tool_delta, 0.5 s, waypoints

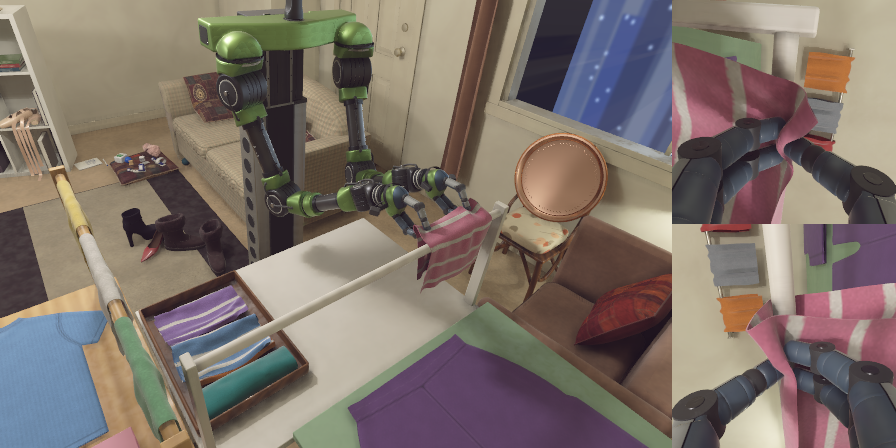R 254 632 850, 59 17 -79, -10 98 14, 0, tips 0 -7 143, 12 8 145, -12 10 145. L 380 630 946, 59 17 -79, 10 -98 -14, 0, tips 0 6 142, 12 -6 145, -12 -6 145. Base. Camera 1004, 3 59 80, 100 -5 0

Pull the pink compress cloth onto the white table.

R501493451487500501500t500515492i500487494m500488495 L501508451512500500500t500487493i500512495m500512495
